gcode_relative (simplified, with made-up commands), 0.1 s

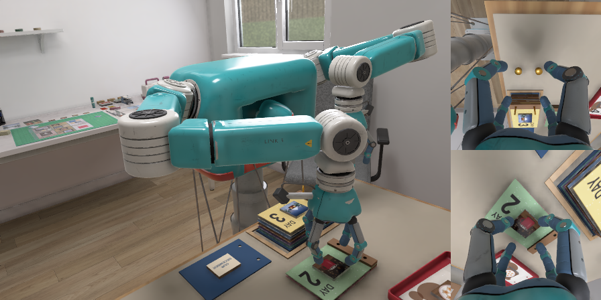R 489 -228 920, 0 0 -100, 1 100 0, 56, tips 0 -34 124, 35 0 123, 0 35 123, -35 0 123. L 351 17 974, 1 0 -100, 70 71 1, 79, tips 0 46 124, 46 0 123, 0 -47 123, -47 0 123. Base. Camera 780 -653 1308, -76 55 -36, 61 79 -8

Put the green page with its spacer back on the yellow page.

T1 G91 G1 X0.6 Y-0.1 Z-6.7 A0.0 B0.0 C0.0 S56.4
T2 G91 G1 X0.0 Y0.0 Z0.0 A0.0 B0.0 C0.0 S79.9
